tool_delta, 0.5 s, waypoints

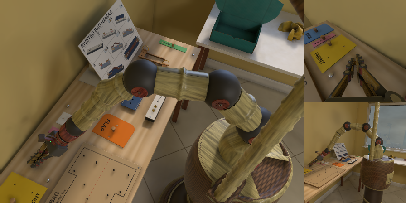R -421 1140 479, -69 67 -29, -39 0 92, 4. Base. Camera 1172, 5 81 58, 100 -7 0

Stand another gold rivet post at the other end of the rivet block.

R495513421496500503496 B500500500
